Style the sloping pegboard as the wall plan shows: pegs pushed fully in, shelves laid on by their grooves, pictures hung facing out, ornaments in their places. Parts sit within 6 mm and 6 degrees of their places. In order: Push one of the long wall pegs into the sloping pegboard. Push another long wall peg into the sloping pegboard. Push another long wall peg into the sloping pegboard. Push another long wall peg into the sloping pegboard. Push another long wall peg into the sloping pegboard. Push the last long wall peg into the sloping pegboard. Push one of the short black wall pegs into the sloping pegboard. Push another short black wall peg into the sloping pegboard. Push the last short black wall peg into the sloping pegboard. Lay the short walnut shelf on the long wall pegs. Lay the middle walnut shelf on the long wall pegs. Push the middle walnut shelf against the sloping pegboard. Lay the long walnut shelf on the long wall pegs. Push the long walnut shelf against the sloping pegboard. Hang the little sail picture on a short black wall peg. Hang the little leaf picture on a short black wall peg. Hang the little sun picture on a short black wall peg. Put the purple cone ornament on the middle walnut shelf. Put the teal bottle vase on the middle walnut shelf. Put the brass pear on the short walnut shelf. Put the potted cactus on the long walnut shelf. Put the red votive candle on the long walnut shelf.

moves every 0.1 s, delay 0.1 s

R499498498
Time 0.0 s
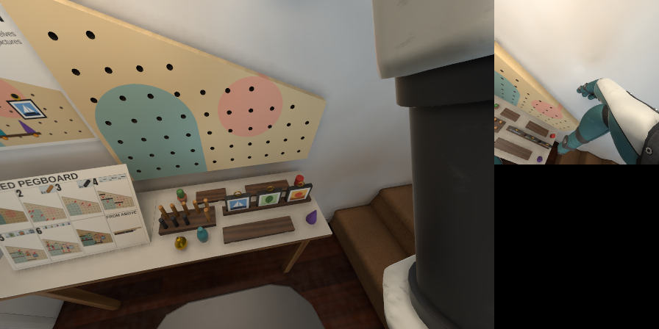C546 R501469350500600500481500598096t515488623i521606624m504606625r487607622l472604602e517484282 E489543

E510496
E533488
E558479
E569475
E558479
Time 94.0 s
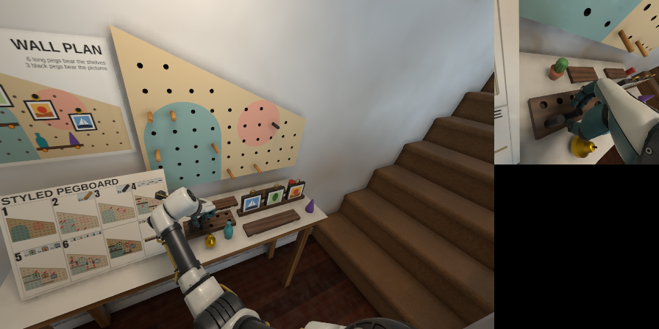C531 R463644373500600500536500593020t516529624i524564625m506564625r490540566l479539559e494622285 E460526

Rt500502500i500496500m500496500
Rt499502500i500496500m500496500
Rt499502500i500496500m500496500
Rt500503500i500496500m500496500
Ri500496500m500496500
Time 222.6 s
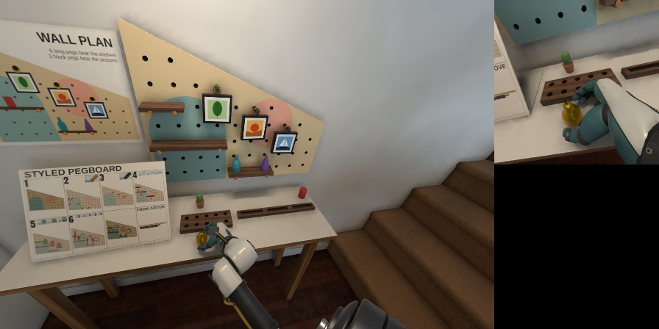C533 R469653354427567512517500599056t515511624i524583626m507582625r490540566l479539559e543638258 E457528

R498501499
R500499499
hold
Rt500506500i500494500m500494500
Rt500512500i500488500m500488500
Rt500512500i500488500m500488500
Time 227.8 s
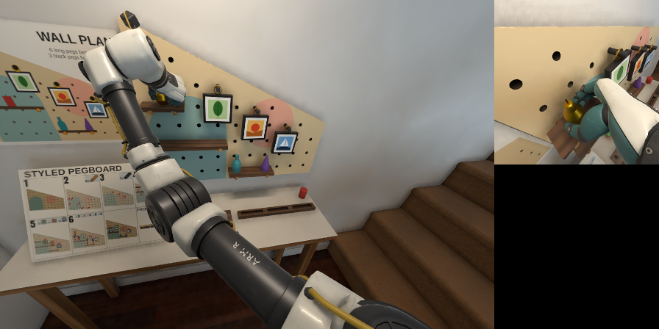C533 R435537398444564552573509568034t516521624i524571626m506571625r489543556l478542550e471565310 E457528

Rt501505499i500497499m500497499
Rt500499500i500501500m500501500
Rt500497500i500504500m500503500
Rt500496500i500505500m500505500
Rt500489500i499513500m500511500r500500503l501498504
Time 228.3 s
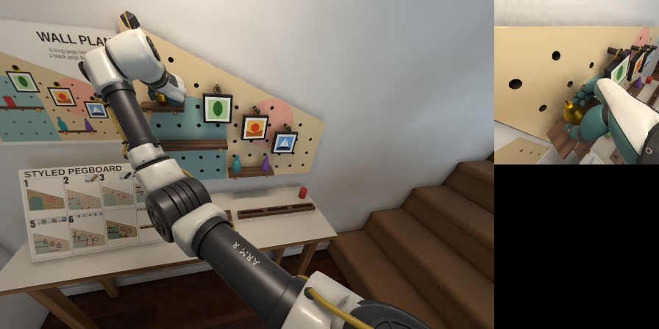C533 R435538398444564552573509568041t516518624i525574625m507574625r489543556l478542550e471565310 E457528

Rt500492500i499510500m500512500r500499504l500499503
Ri499506500m499511500r500498507l501498505
Ri500501500m499508500l500499503
Rr500501503
R501499497r500500502l500500502
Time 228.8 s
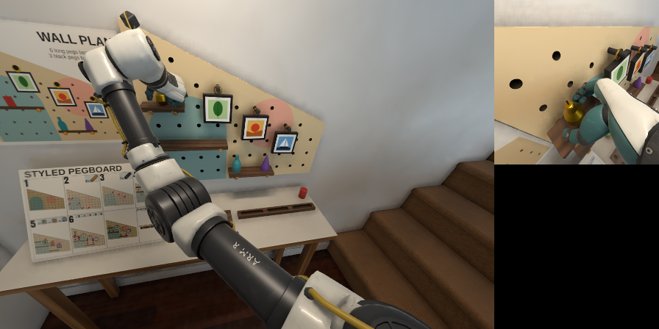C533 R435537398444564552573509568060t515510624i524584626m506586625r490541563l478539556e471565310 E457528

R507496492r500500502
R513492485m499501501l501500502
R517488480m500498501l501500502
R519488478m500496500r500499501
R525495480498502496500m500496500
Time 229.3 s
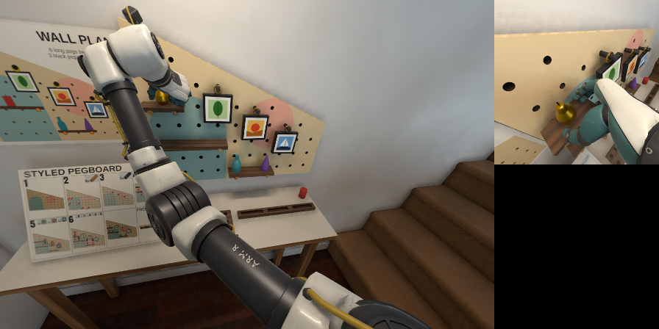C533 R441535391444564552573509568060t515510624i524584626m506587626r490541565l479539559e471568309 E457528

R531505483496504491500m500497500
R528526488494505489500
R521545492493506490500
R511557493493505491500
R504559493493504493500
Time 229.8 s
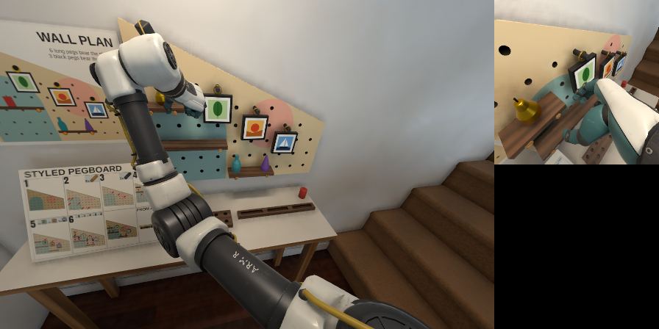C533 R454548385458576550579504561059t516510624i524584626m506583625r490540566l479539559e473581307 E457528

R500559492493504494500
R500559493493504495500
R501560497493503497500
R502560502494503498500
R503560508495502498500
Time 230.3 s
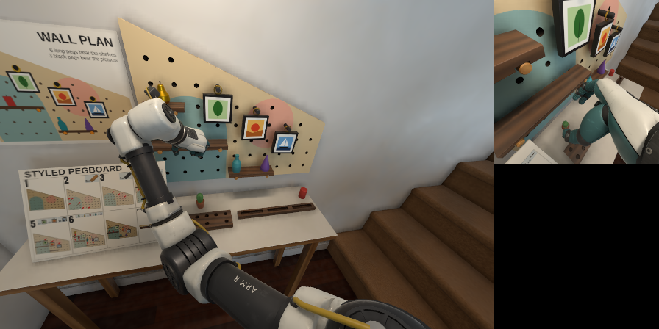C533 R455582383467585542583505556059t516510624i524584626m506583625r490540566l479539559e478599300 E457528

R503559513497501498500
R505558514
R507557513
R508558510503499501500
R509558508505499501500
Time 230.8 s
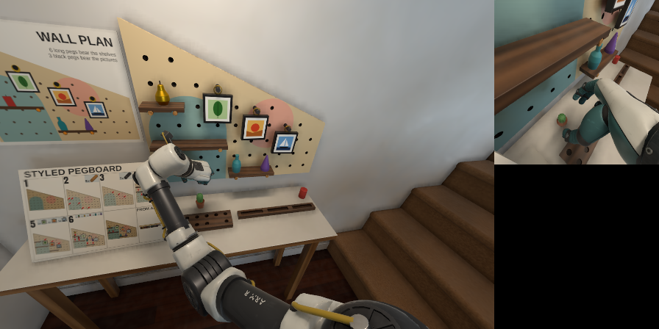C533 R458618390470586540584504554059t516510624i524584626m506583625r490540566l479539559e489613297 E457528

R509555505506499501500
R507551504507498502500
R503538504507498502500
R500525503506498502500
R498511501
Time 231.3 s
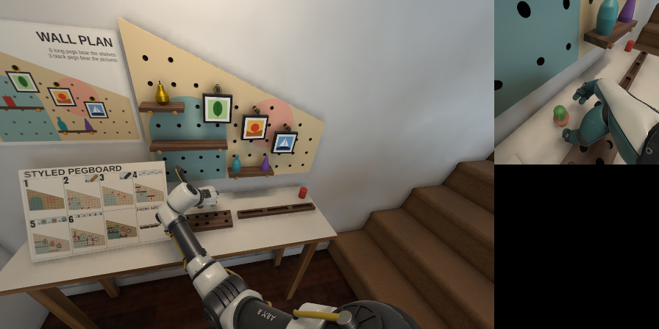C533 R461642394466581548582501557059t516510624i524584626m506583625r490540566l479539559e499623290 E457528

R499502500502499501500
hold
R500498499500500500500
hold
hold
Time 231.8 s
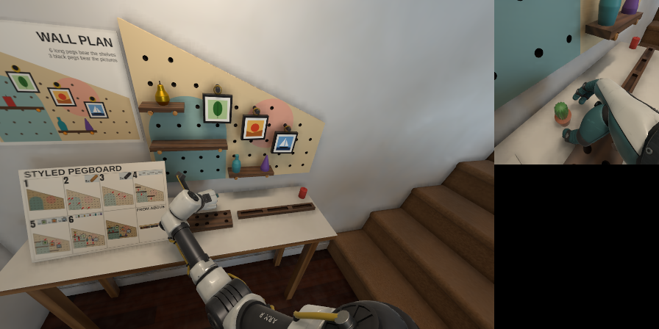C533 R460643394465580549582500558059t516510624i524584626m506583625r490540566l479539559e499623290 E457528

R498505503t499504500i500496500m500497500
R495512507t500506500i500498500
R494515509t500503500i500497500
R493514509t500507500i500497500m500496500r500500499
R494512508501500499500t499500500i500499500m500499500r501500500
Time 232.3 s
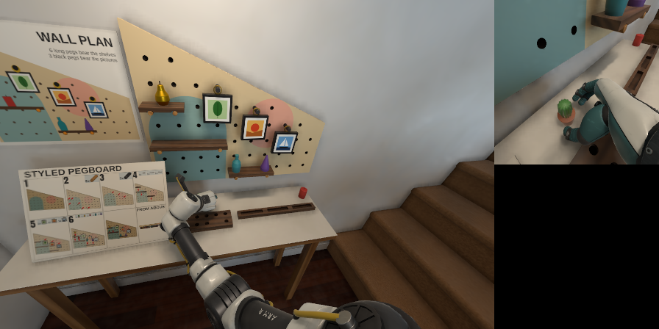C533 R458649398465580549582501558051t515514624i524581626m506580625r490540566l479539559e497621293 E457528

R496510506t500499500
R497505503
hold
Rr499500500
hold
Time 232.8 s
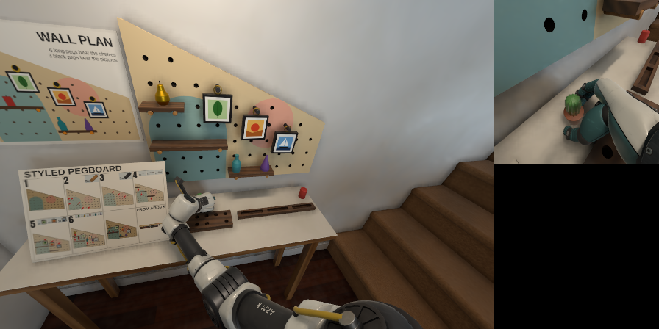C533 R457653400466580549582499558050t515514624i524580626m506579625r490540566l479539559e496619294 E457528

Rt500506500i500494500m500494500
Rt500512500i500488500m500488500
Rt500512500i500488500m500488500
Rt500510500i500494500m500494500
Rt500499500m500499500
Rt501507498i499495498m500496498r500500499l500500499
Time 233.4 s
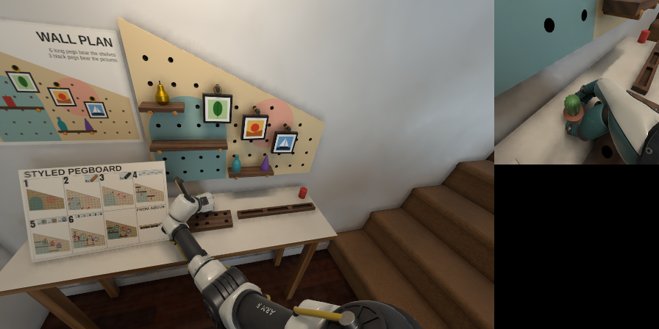C533 R457653400466580549582499558032t515523625i524570626m506569626r490540566l479539559e496619294 E457528

Rt501515496i499491498m500492497r500500497l500500497
Rt502520494i499490497m500491496
R500496499r500500497
R500487499t502520495i498489497m500490497r500500497l501501498
R500477498500501500500l501501498
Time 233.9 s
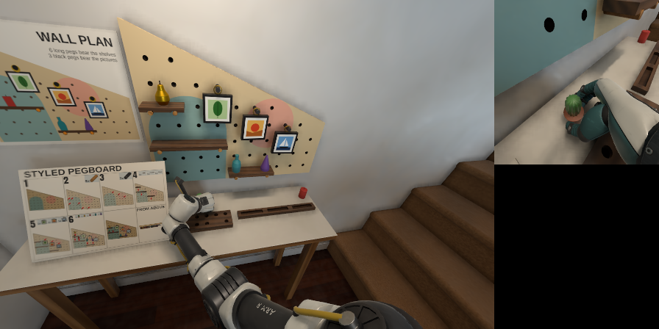C533 R457652400466580549582499558030t515524624i524569625m506568625r490540562l479540556e496619294 E457528

R498465496499502499500r500500497l501501498
R494457492499503498500r500501497l500500498
R489447486499504498500
R487443481498505498500r500501498l500500498
R485440478497505498500
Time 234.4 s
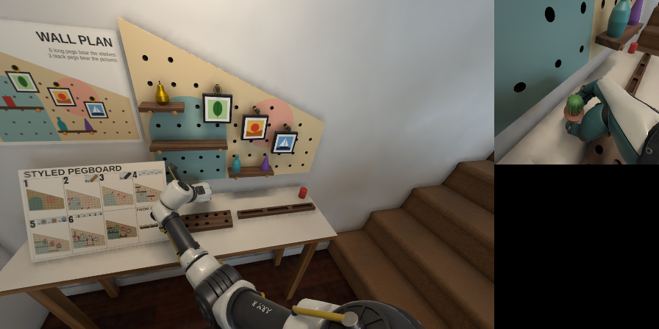C533 R454631396470581550585499553029t515524624i524569625m506568625r490541558l478540553e489614294 E457528

R484439477497505498500
R484439476498505499500r500501499l500501499
R485440476498504500500
R486440478499504500500
R486438481500504501500r500501499
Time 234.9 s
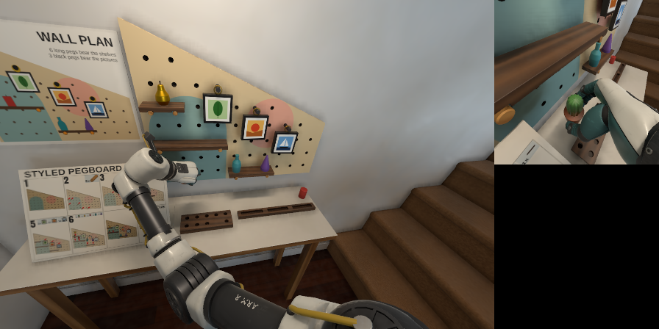C533 R446600384475584548589500546029t515524624i524569625m506568625r490542557l478541551e474600294 E457528

R485439487500503502500
R484438495501502502500
R481446507503500502500
R480457517504498502500
R482474521504497502500
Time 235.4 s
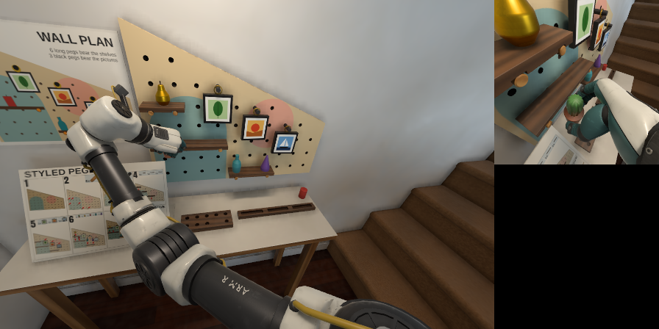C533 R437570383475582551590501543029t515524624i524569625m506568625r490542556l478542551e466577300 E457528

R486490518503497501500
R492499510
hold
R500498498
hold
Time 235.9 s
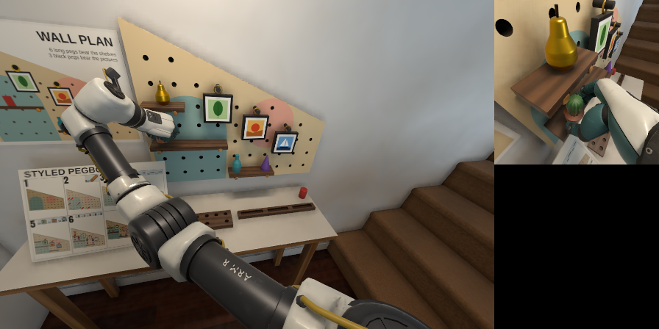C533 R432566390472580553589501546029t515524624i524569625m506568625r490542556l478542551e466572302 E457528

hold
hold
R498501506500500498500
R496504513499499497500
R496506514498499497500
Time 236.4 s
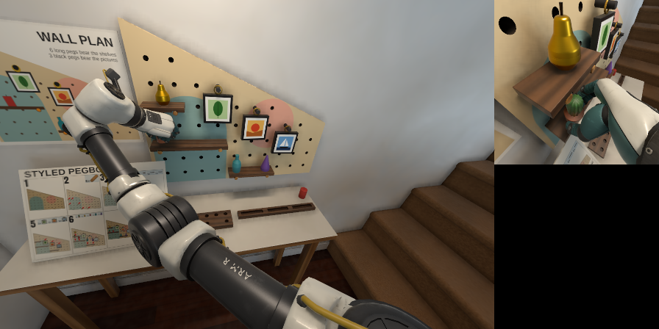C533 R431568393474581552589499546029t515524624i524569625m506568625r490542556l478542551e467569303 E457528

R496507510
R498506505499500499500
R499505501
R500502499
hold
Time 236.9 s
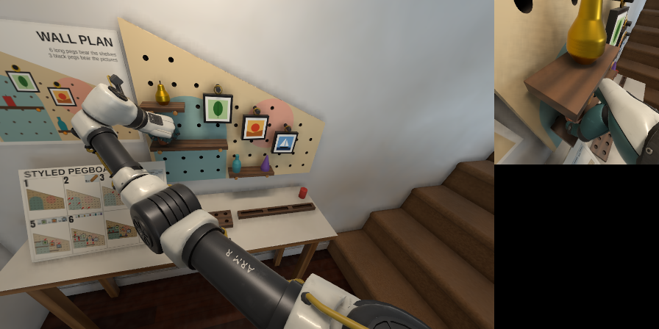C533 R430572396475583550588498547029t515524624i524569625m506568625r490542556l478542551e467566305 E457528

hold
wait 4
R501498497
hold
hold
hold
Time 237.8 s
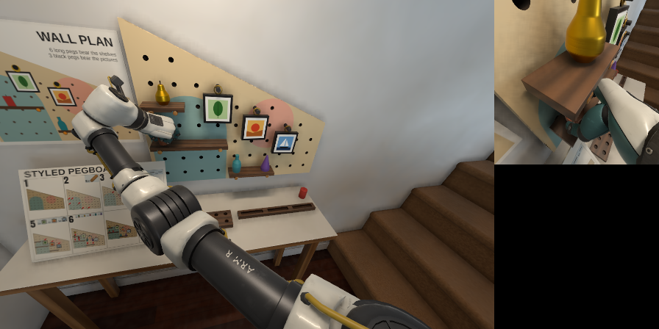C533 R430572396475583550589498547029t515524624i524569625m506568625r490542556l478542551e467566305 E457528

Rt500510498i500495499m500495499
Rt499500500i500499500m500499500
Rt500498500i500502500m500502500
Rt500496500i500504500m500504500
Rt501491500i500511500m500512500r500499502l500499501
Rt500491500m500512500r500497503l500499504
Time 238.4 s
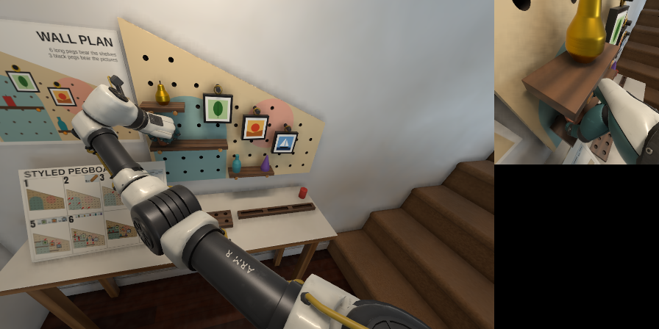C533 R430572396475583550588498547036t515520624i524572625m506571626r490542556l478542551e467566305 E457528

Rt500494500m500507500r500499506l500499503
Rt500499500r500499504l501499505
Rr500500503l501499504
Rr500500502l501499504
R502497495r500500502l500500502
